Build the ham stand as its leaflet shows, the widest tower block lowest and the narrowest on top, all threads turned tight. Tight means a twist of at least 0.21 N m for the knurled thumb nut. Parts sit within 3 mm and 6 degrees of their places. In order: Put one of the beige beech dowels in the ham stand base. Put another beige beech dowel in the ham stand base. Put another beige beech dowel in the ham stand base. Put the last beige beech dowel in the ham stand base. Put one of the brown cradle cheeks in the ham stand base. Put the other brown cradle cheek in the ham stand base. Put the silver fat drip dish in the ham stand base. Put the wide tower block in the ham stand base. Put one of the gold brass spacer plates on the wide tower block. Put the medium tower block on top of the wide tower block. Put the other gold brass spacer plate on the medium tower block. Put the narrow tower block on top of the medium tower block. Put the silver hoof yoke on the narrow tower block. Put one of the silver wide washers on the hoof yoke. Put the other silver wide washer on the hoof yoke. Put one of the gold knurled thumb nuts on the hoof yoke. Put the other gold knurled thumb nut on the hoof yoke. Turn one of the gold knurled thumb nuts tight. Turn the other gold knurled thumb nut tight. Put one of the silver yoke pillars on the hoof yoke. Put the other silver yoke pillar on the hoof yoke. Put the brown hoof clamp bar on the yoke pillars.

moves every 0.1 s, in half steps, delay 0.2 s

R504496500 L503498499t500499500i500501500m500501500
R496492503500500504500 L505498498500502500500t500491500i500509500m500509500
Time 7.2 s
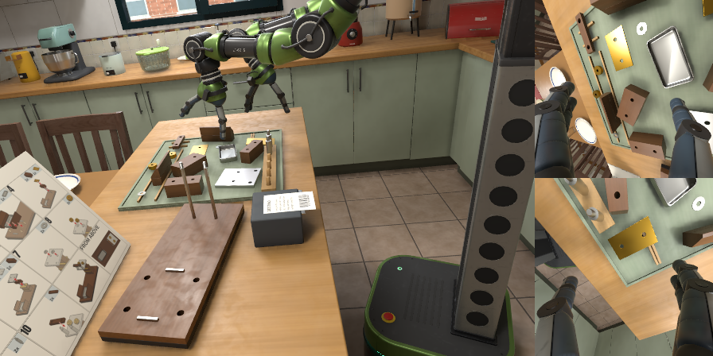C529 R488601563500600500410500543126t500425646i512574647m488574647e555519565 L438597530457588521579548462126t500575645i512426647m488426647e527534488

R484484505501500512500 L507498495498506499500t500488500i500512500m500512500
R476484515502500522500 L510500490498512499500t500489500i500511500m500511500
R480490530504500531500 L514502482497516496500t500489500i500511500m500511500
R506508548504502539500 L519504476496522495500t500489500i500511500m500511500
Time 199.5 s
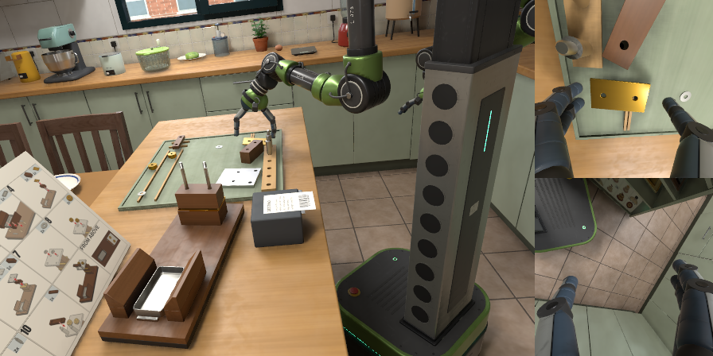C529 R624634577476591534447458574126t500425646i512574647m488574647e674542507 L475619555488599500401488504110t500564646i512436646m488437646e553572487

L497480562560420484500t500498500i500502500m500501500
L491476563567410481500t500493500i500506500m500506500
L483468561568404479500t500497500m500504500
L477464556567402477500t500495500i500506500m500505500
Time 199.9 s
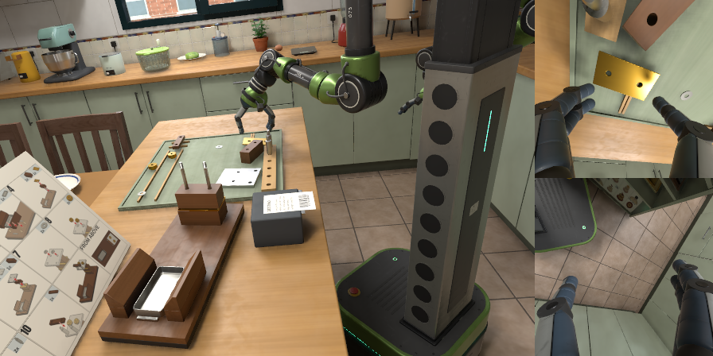C529 R624634577476591534447458574126t500425646i512574647m488574647e674542507 L476616562491598519403496474079t500549646i512453646m488452646e552572489

L470462548564402477500t500495500i500504500m500504500
L466460539562402476500t500485498i500511499m500511499
L463462528559402475500t500496500i500504500m500504500
L460462520557404474500t500502500i500499500m500499500
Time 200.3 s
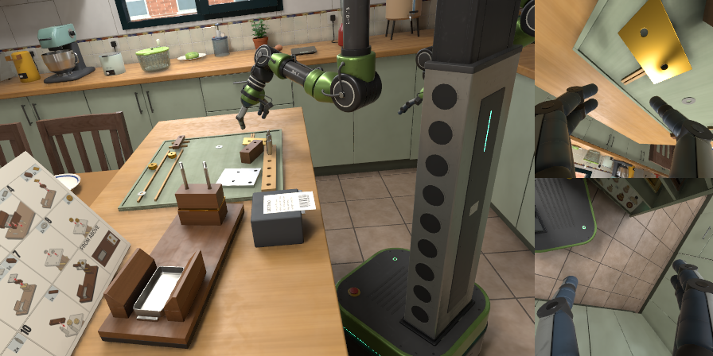C529 R624634577476591534447458574126t500425646i512574647m488574647e674542507 L473611571485587547429523434070t500544646i512457646m488456646e549572492

L459466510555406473500i500495501
L458470503553406472500
L460474495550408470500t500502500
L459478487548410469500
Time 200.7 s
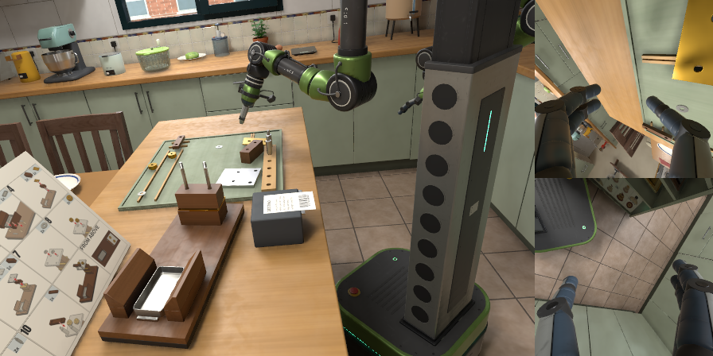C529 R624634577476591534447458574126t500425646i512574647m488574647e674542507 L468606576471575559467550420063t500540645i512461646m488460646e547572495

L462482482548412469500
L464488479546412468500
L466492475545412467500
L469496472543412466500
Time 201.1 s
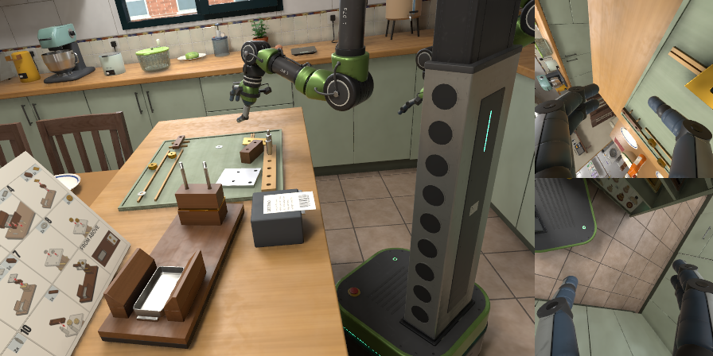C529 R624634577476591534447458574126t500425646i512574647m488574647e674542507 L460602575451564558519573435068t500543645i512458647m488458646e545572496

L474502468544412464500
L478508465542412463500
L483512464542412463500
L488516462540410463500
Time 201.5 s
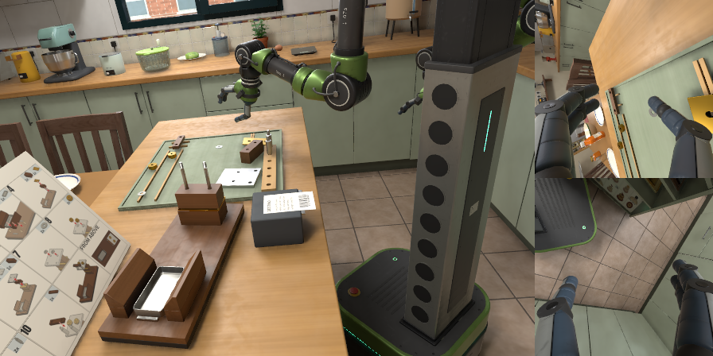C529 R624634577476591534447458574126t500425646i512574647m488574647e674542507 L455601571437562547555578470068t500543645i512458647m488458646e545572496

L495522463539408460500
L499526463539406457500
L507530465538406454500
L515532467536404453500
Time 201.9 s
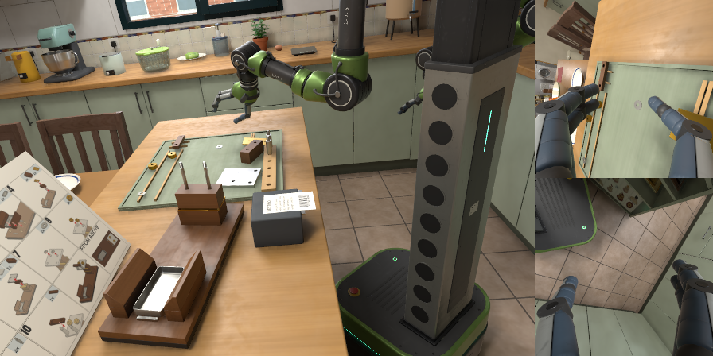C529 R624634577476591534447458574126t500425646i512574647m488574647e674542507 L452602566432566532572569511068t500543645i512458647m488458646e545572496

L525534470535402451500
L534536475534400448500
L543536482533398443500
L550534490534398441500
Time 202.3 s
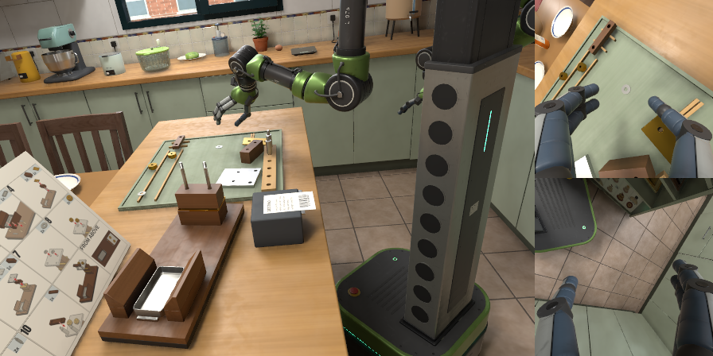C529 R623634577476591534447458574126t500425646i512574647m488574647e674542507 L454608559440579510565541563068t500543645i512458647m488458646e546572495

L555528500531402442500
L554522504527410444500
L548516507523426453500
L538512509517444464500
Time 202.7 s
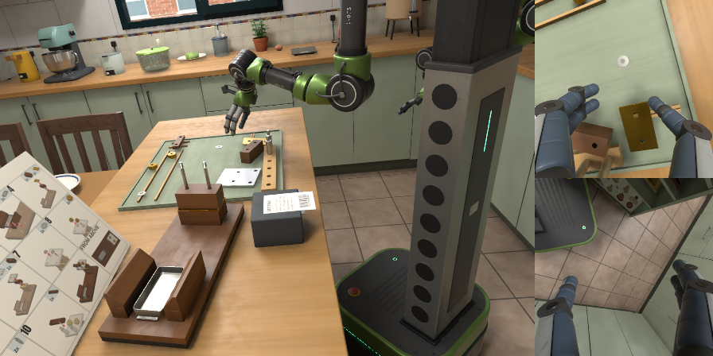C529 R624634577476591534447458574126t500425646i512574647m488574647e674542507 L461614557464593499530513594068t500543645i512458647m488458646e547572494

L526508507510466476500
hold
hold
hold
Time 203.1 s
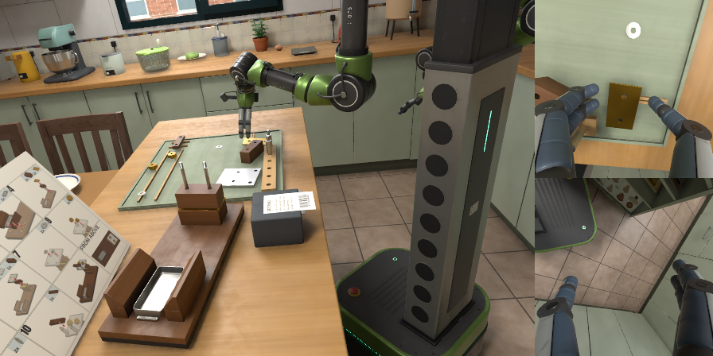C529 R624634577476591534447458574126t500425646i512574647m488574647e674542507 L467616558485599499500501600068t500543645i512458647m488458646e547572494

hold
hold
L500516500
L502532501
L502542501502502501500
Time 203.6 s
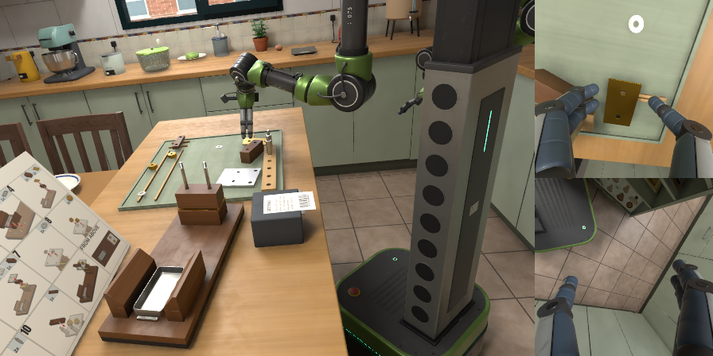C529 R624634577476591534447458574126t500425646i512574647m488574647e674542507 L468616558489599500495499600068t500543645i512458647m488458646e547572494

L500544500
L498542499
L498536499
L498526499
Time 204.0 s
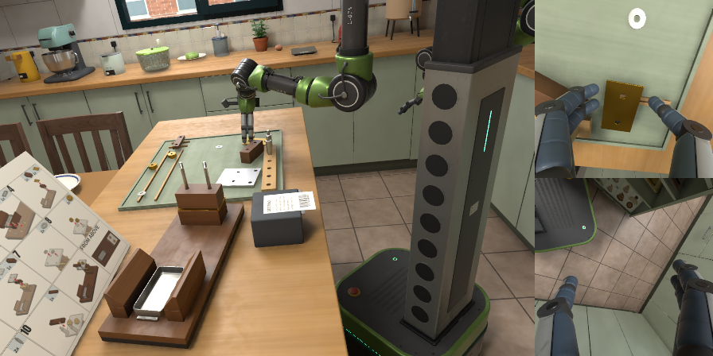C529 R624634577476591534447458574126t500425646i512574647m488574647e674542507 L468622558488599501496499600068t500543645i512458647m488458646e548572494

hold
L500506500
hold
Lm500500501
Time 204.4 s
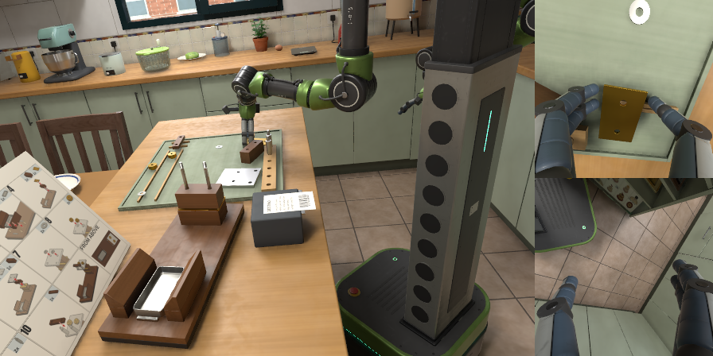C529 R624634577476591534447458574126t500425646i512574647m488574647e674542507 L468626558488599501496498600068t500543645i512458647m488458646e548572494

hold
Lt500496500i500504500m500504501
Lt500495500i500505500m500505500
Lt500495500
Lt500495500i500505500m500505500
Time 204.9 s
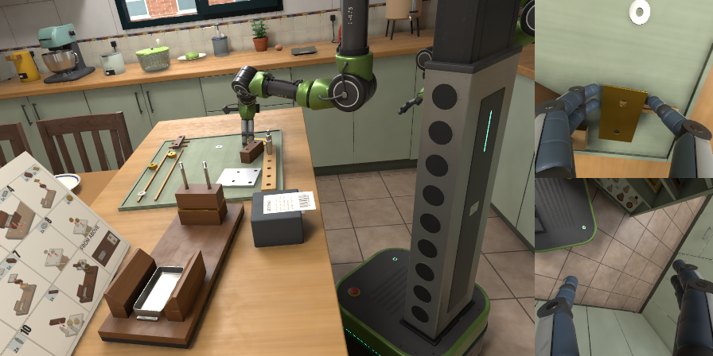C529 R624634577476591534447458574126t500425646i512574647m488574647e674542507 L468626558488599501496499600065t500542645i512459647m488458646e548572494

Lt500495500i500505500m500505500
Lt500495500i500505500
Lt500501500i500505500m500500501
Lt500494499i500505499m500505500
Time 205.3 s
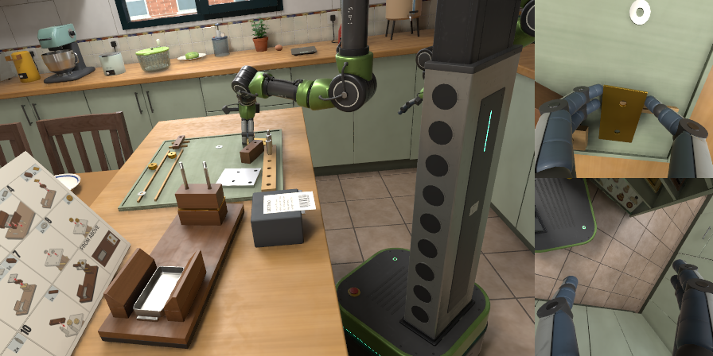C529 R624634577476591534447458574126t500425646i512574647m488574647e674542507 L468626558488599501496499600057t500537646i512464647m488460646e548572494

Lt500487497i500510498m500510499
Lt500481495i500513497m500514498
Lt500483496i500515497
Lt500483497i500517497m500513499
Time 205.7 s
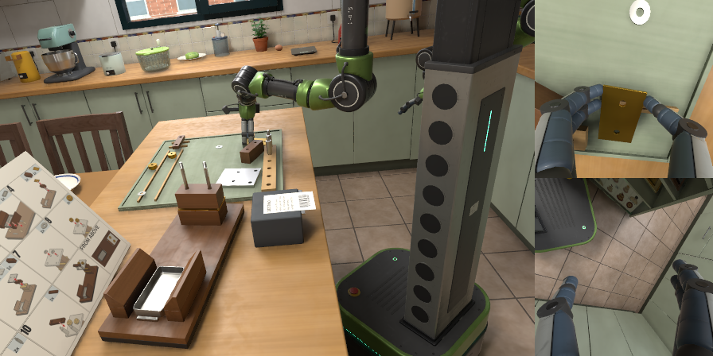C529 R624634577476591534447458574126t500425646i512574647m488574647e674542507 L468626558488599501496499600055t500535645i512465647m488461646e548572494

Lt500483497
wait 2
L502494501
L502484501
L502472501
L499458502
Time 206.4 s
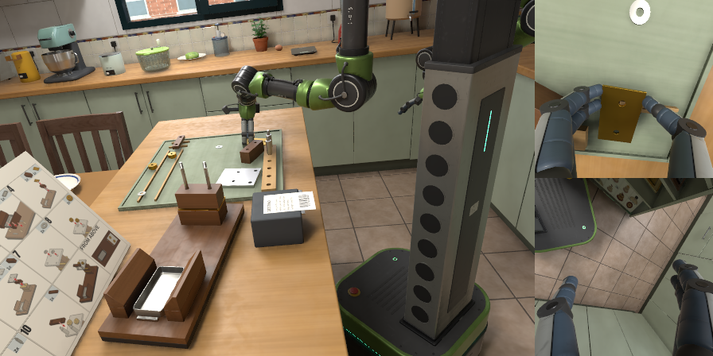C529 R624634577476591534447458574126t500425646i512574647m488574647e674542507 L468626558488599501496499600053t500534645i512465647m488463646e548572494

L491434504499502502500
L477412506499504502500
L447398506493510505500
L413398501488516510500i500520495m500506499
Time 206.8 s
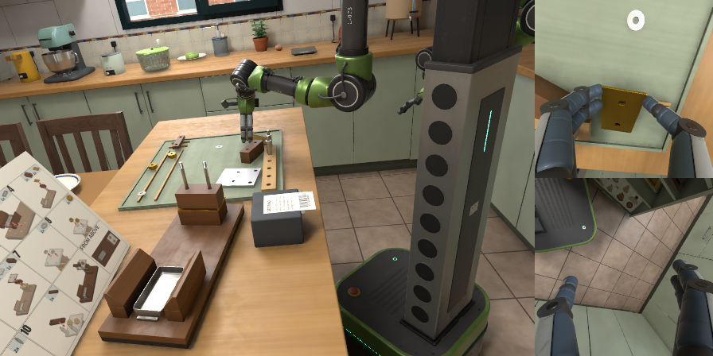C529 R624634577476591534447458574126t500425646i512574647m488574647e674542507 L468620559488599501496499600052t500533645i512465647m488464646e548572494

L379410493479524514500t500485497i500519496m500507499
L355426482475530518500
L341440470469536520500
L335450460466540521500
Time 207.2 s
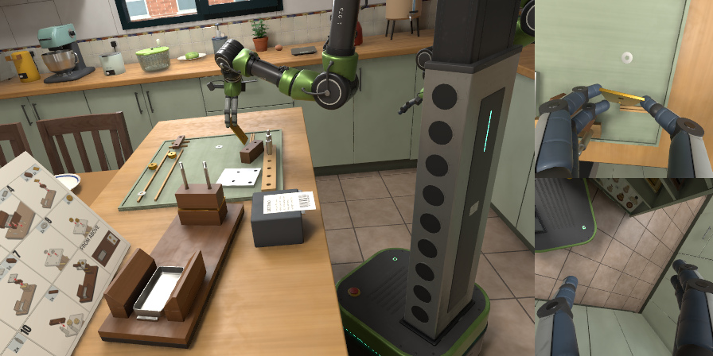C529 R624634577476591534447458574126t500425646i512574647m488574647e674542507 L457606559484599497503503600046t500531645i512463647m488473645e538571500

L335454453467544519500
L337456445467546519500
L340456440468550517500
L342456432468552517500
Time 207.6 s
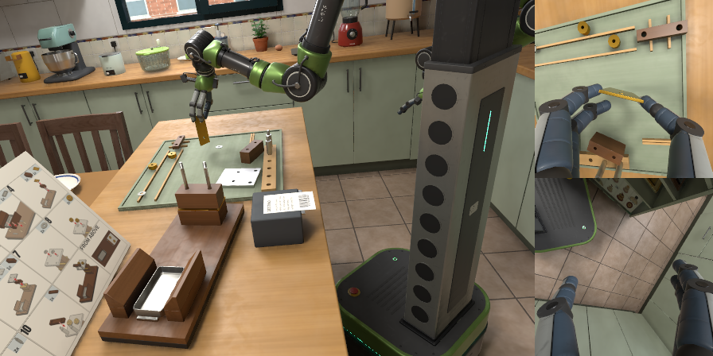C529 R623634577476591534447458574126t500425646i512574647m488574647e674542507 L429598553470594485524523594045t500531645i512463647m488475645e518566508

L348454424468556517500
L353450415469562515500
L360448405467568514500
L367448397468574513500
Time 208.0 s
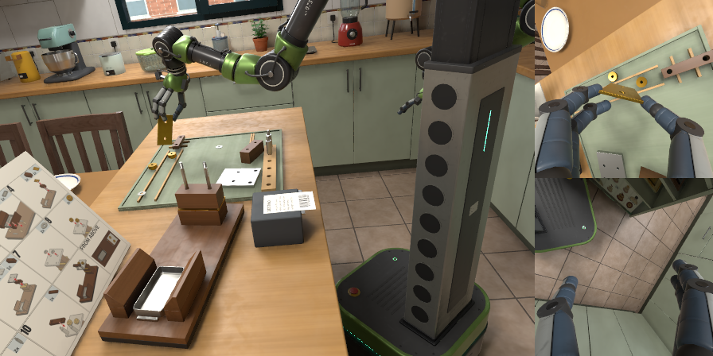C529 R623634577476591534447458574126t500425646i512574647m488574647e674542507 L404592543457588480545540579045t500531645i512463647m488475645e501558512

L379450391469578511500
L395450386470582509500
L415454383473584508500
L434458381474584507500
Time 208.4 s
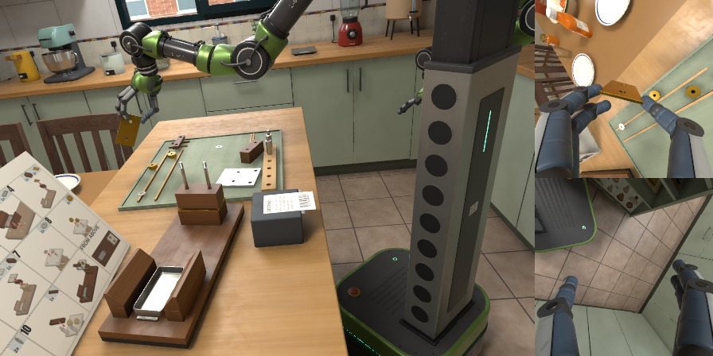C529 R623634577476591534447458574126t500425646i512574647m488574647e674542506 L383585528445582485567555550045t500531645i512463647m488475645e486548509

L455464381475586505500
L472468381475586505500
L496474380476586503500
L515478379474584502500
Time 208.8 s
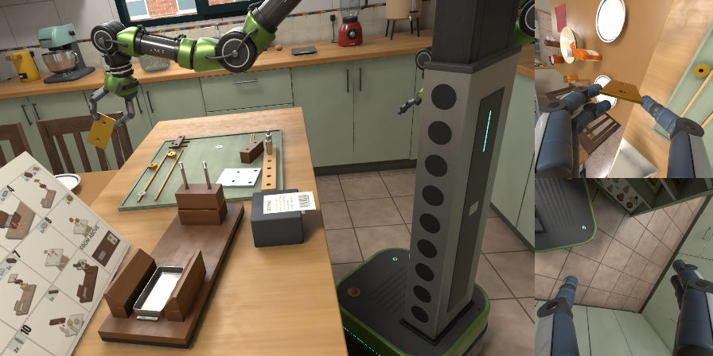C529 R623634577476591534447458574126t500425646i512574647m488574647e674542506 L371579511438579501579561509045t500531645i512463647m488475645e477540502

L533482377473584499500
L551486378471584498500
L573490376471584496500
L590492373470584493500
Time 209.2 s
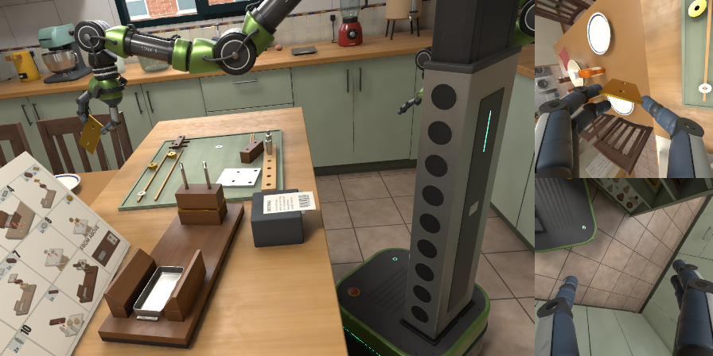C529 R623634577476591534447458574126t500425646i512574647m488574647e674542506 L372576493442579517572560466045t500531645i512463647m488475645e476540493

L610494373467580489500t500488497i500521495
L625494376465576488500
L636496384465570486500
L646494392465566484500
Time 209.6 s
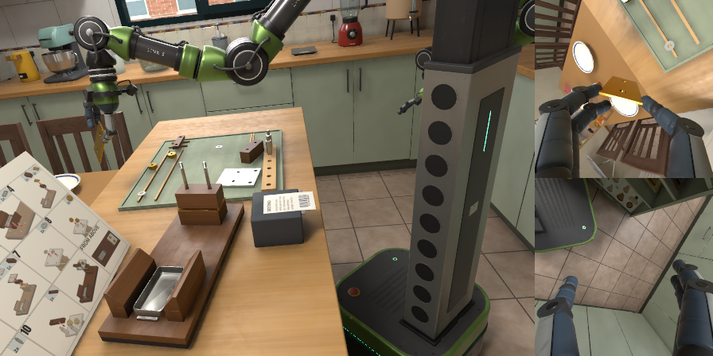C529 R623634577476591534447458574126t500425646i512574647m488574647e674542506 L385575474454585527551550430045t500531645i512463647m488475645e482545485

L650492401466560482500
L655490408467556480500
L660486415467550478500
L663484423467546476500
